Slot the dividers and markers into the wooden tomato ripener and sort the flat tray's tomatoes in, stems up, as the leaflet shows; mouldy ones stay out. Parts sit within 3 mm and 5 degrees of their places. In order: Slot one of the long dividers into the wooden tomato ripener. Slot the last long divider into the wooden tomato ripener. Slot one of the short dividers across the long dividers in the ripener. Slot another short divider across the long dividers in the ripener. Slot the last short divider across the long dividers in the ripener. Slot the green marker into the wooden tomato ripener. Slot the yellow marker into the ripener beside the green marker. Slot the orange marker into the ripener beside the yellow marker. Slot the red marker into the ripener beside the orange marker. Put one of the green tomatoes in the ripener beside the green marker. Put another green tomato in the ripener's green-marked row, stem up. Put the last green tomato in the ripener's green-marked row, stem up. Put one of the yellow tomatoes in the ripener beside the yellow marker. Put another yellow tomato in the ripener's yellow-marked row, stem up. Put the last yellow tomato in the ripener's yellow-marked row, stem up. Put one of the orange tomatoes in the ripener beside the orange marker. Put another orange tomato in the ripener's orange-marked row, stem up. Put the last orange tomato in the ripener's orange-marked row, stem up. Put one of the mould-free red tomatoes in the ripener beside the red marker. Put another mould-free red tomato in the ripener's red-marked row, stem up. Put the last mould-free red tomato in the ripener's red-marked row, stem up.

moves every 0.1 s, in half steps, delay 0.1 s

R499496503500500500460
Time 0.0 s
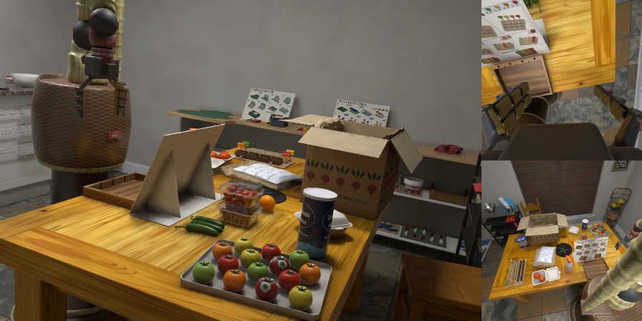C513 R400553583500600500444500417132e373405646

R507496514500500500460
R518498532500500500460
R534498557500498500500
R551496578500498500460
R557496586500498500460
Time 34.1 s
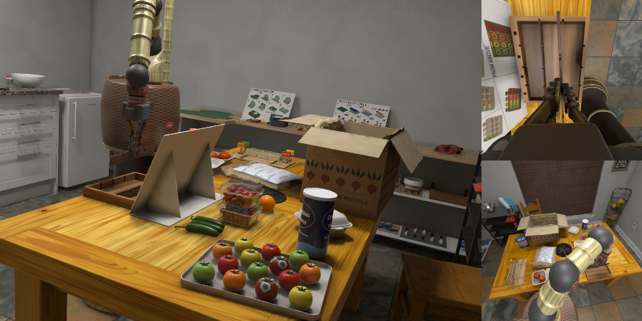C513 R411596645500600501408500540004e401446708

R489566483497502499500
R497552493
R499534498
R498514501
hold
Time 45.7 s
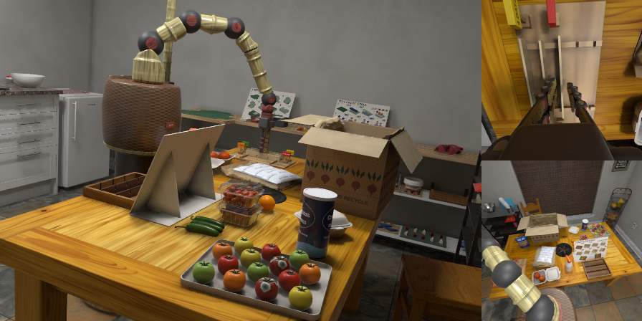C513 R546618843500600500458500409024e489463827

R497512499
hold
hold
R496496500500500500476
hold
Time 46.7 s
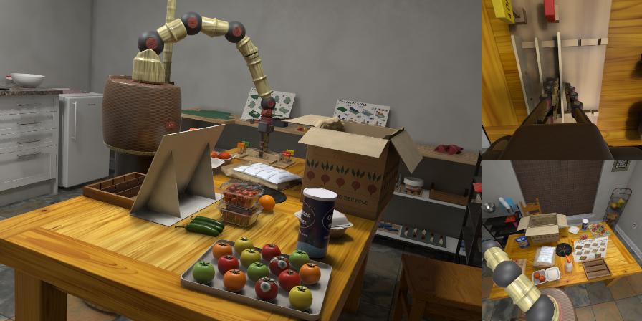C513 R546621843500600500458500409005e489464828

hold
hold
hold
hold
hold
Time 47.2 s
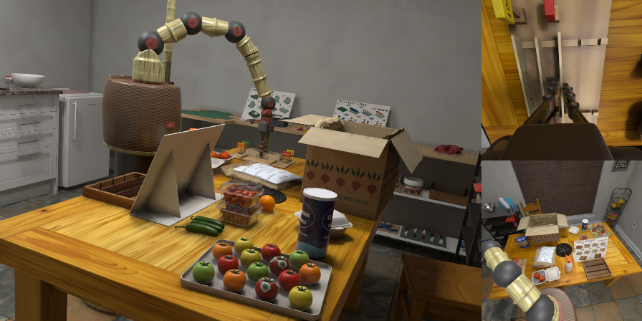C513 R546621843500600500458500409004e489464828

R497476499
R497452499
R499422498
R496406495
R488398484
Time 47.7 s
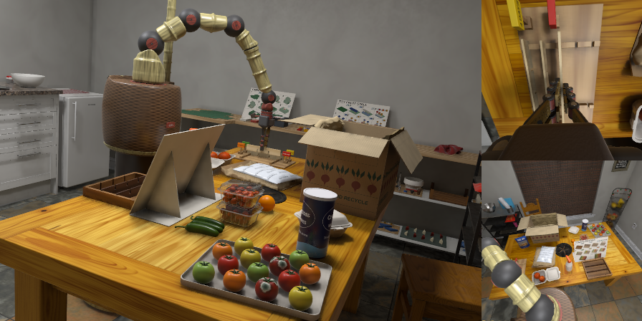C513 R546607843501600500458500409004e485453826

R475406468
R460426441
R446446420
R438460408
R436464404
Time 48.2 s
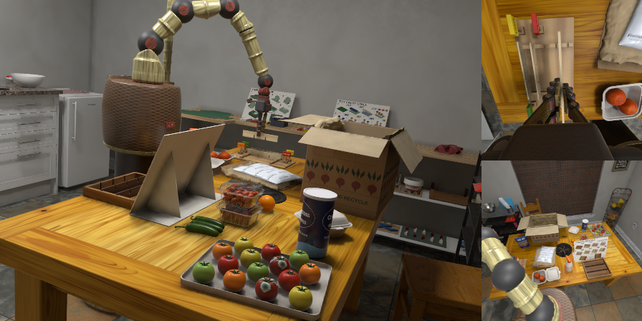C513 R536590827501600500458501409004e476434816

R436466404
R437468406
R437466406
R436466404
R436466404
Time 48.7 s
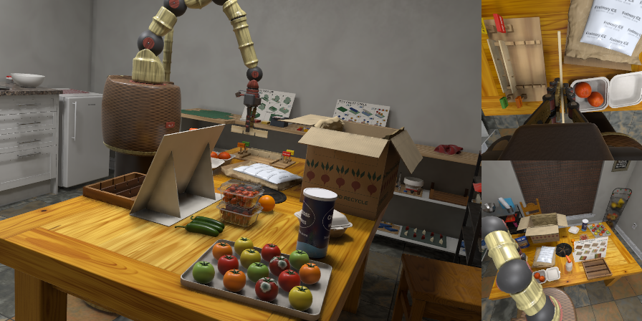C513 R519582802501600501458501409004e466421801

R437466406
R437468406
R437468406
R436466404
R436466404
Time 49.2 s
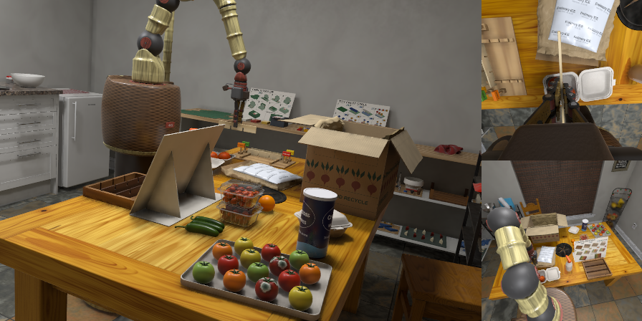C513 R503574777501600500458501409004e454412787

R437466406
R437466406
R436468404
R436470404
R438470404
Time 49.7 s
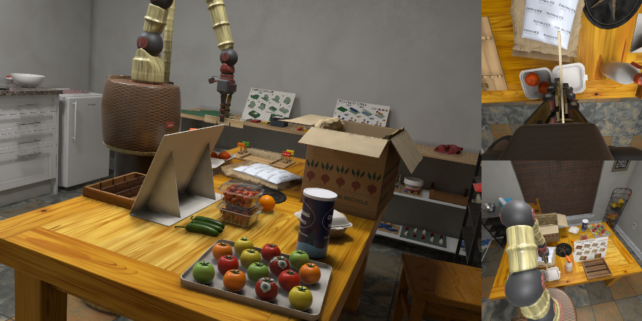C513 R487566752501600500458501409004e440405775

R438472404
R437474402498500501500
R435478403
R435482403
R437484402
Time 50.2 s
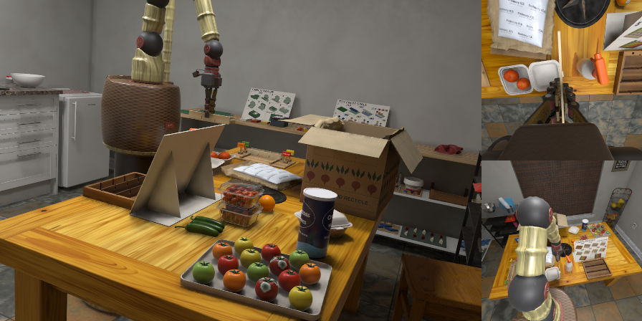C513 R470560727501600501458501409004e428402764

R436486400
R434488401
R434492401
R436498400
R437506402
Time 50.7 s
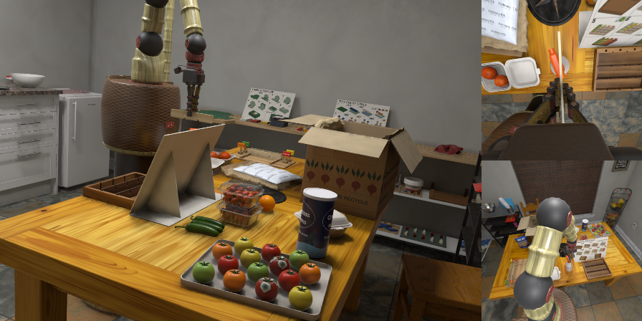C513 R453558701501600500458501409004e420404752

R436516404
R437526406
R440536409
R443548414498500501500
R446560420
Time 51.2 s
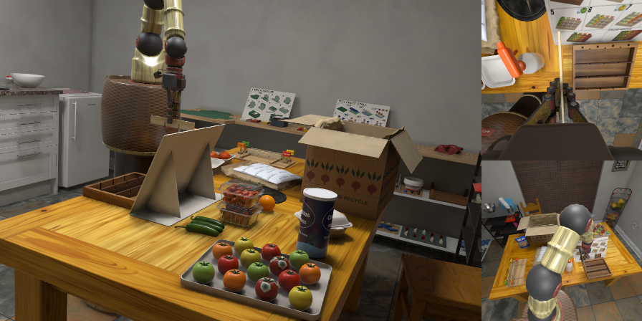C513 R437567676501600501458501409004e414413734

R450570424
R453576430
R459584438
R463590447
R471590459
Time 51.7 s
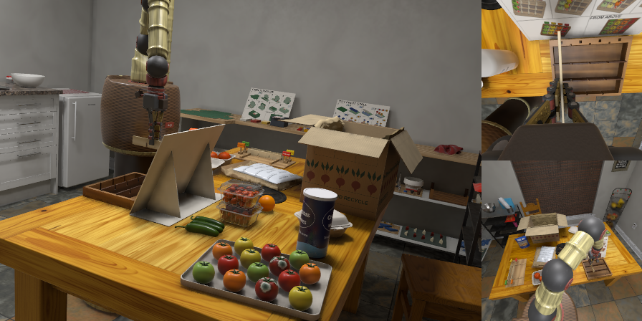C513 R425588658500600501458501409004e410433716

R480586472
R488580484
R494572492
R496554497
R497536499
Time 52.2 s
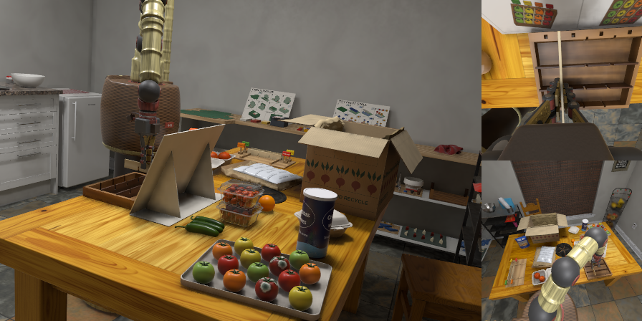C513 R422609654500600501458501409004e410449707

R498516501
hold
hold
hold
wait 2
R503496505
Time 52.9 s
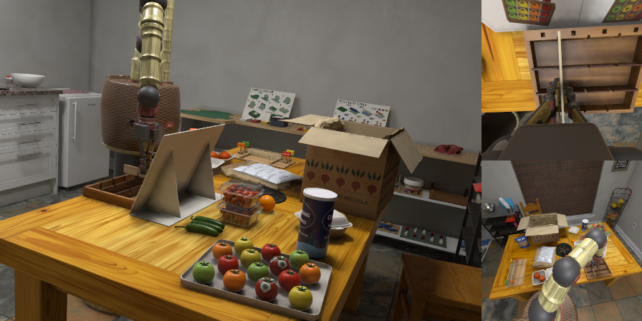C513 R422611653500600500458500409004e410451706

hold
hold
hold
hold
hold
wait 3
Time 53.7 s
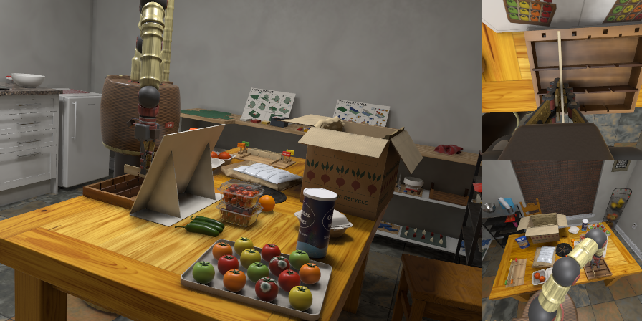C513 R422611654500600500458500409004e410451706

R497502504500498500500
R498508505
R498510505
R499508503
R499508503
R499508503
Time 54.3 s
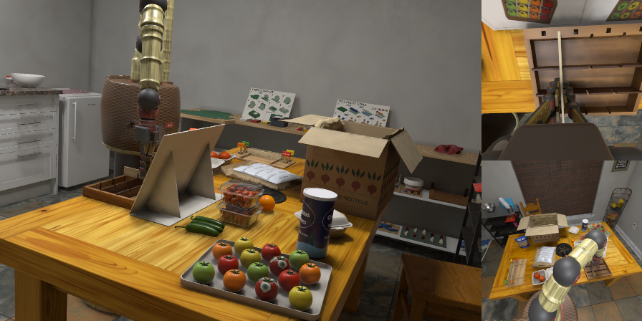C513 R422614654500600500459500409004e410454705

R499508503
R499508503
hold
R499498503
hold
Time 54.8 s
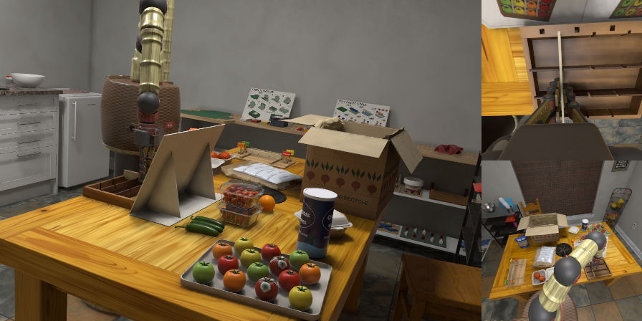C513 R422616654500600500458500409004e410456704

hold
hold
R499504503
R499514503
R499518503
R499516503
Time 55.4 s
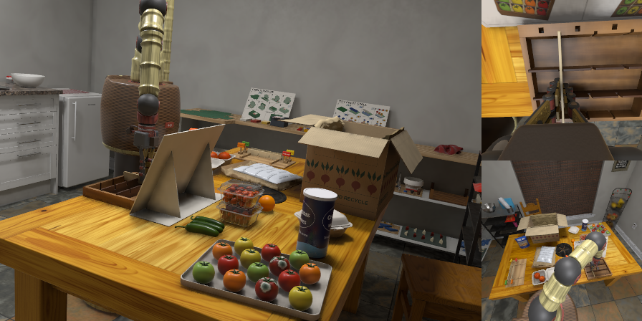C513 R422619654500600500458500409004e410458704

R499512503
R499506503500500500518
hold
R499500503
hold
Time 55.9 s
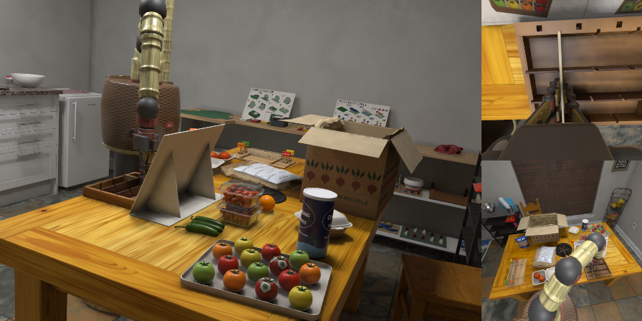C513 R422621654500600500458501409006e411460703

hold
R501496502
hold
hold
hold
hold
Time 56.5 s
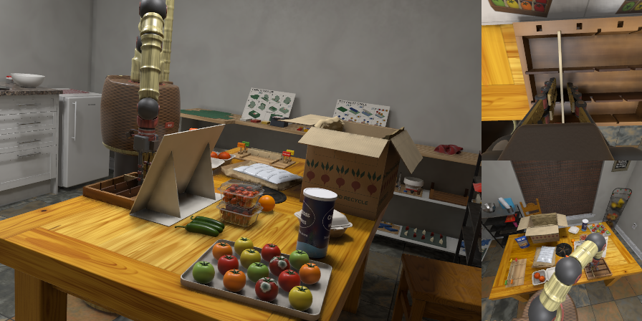C513 R422622654500600500458500409024e411460703

R499476503
R499454503
R500426504
R499412516
R500412540
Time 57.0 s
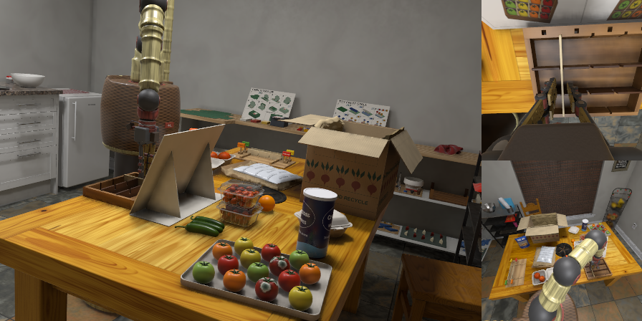C513 R422609655500600500458500409024e410449707

R500428569500500500500
R499458594
R500482609
R499496618
R503496616
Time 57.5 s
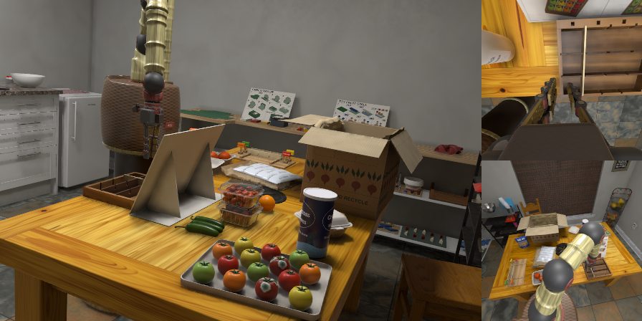C513 R422599679500600499458499409024e411433719

R507496615
R511496615
R520496615
R525498612
R533498609
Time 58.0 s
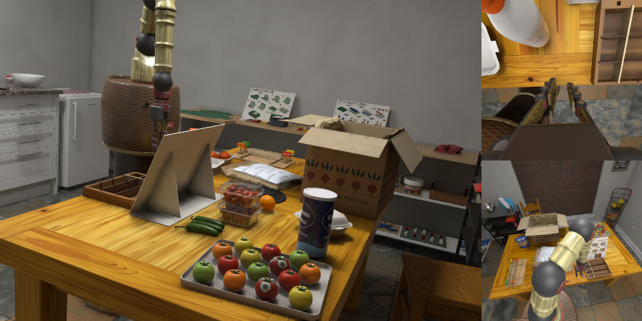C513 R427599709500600499458499409024e418428730

R539498608
R548496603
R553496601
R560496596
R565496593
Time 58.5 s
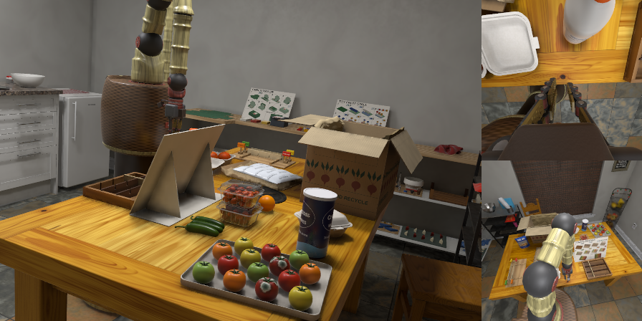C513 R440599736500600499458499409024e434426743

R571496588
R576496583
R580496579502500499500
R582494578
R582494578502500499500
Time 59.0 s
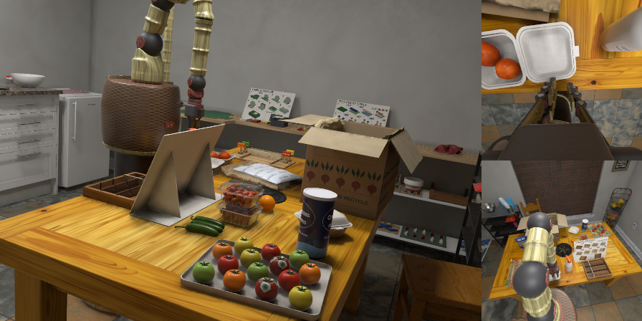C513 R460599758499600499458499409024e453426763

R581494581
R581496581
R583494580
R581494581
R581496581
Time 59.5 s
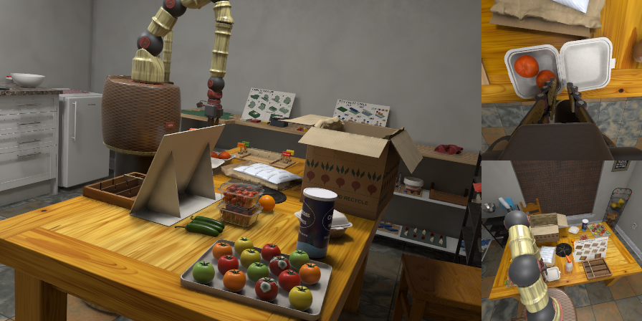C513 R480599780499600499458498409024e472426783

R583496580
R583496580
R584494582
R584492582498500501500
R586492581
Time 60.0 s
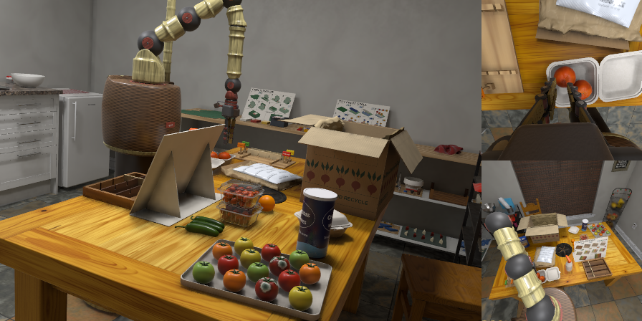C513 R501599802499600500458500409024e481427801

R585496583
R579498584
R575498581
R577496581
R577496581
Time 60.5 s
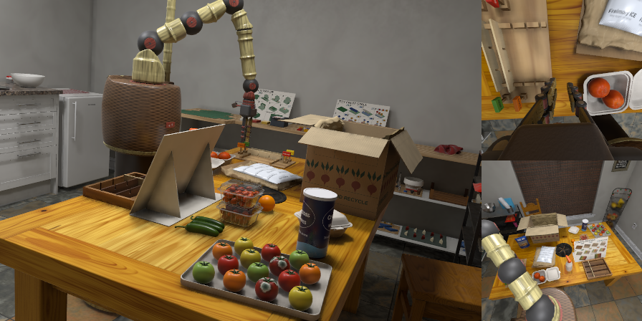C513 R523599824499600498458498409024e483433817

R577496581
R575498581
R575498581
R573500578
R560516564
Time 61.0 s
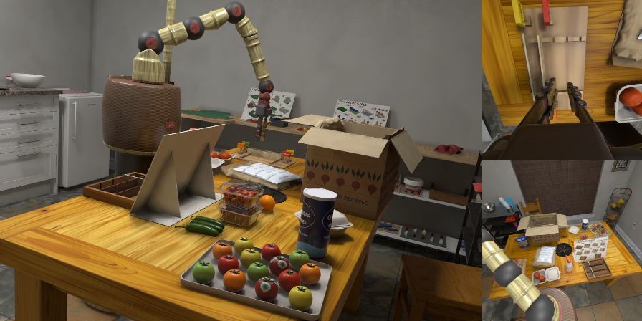C513 R544599845499600499458498409024e487443829

R542530546
R521534525
R509526509
R497514499e447580483
Re445570482
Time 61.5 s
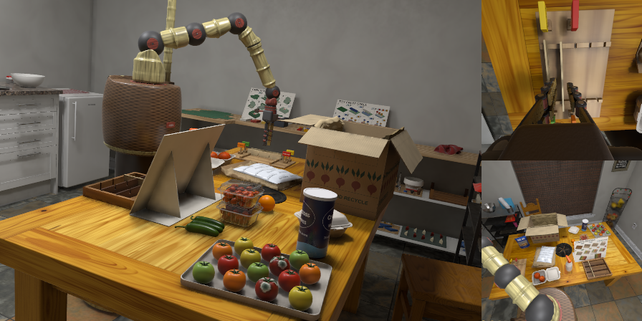C513 R551607852499600499458499409024e490453833

Re443566483
Re443570483
Re443570483
Re443568483
Re443568483
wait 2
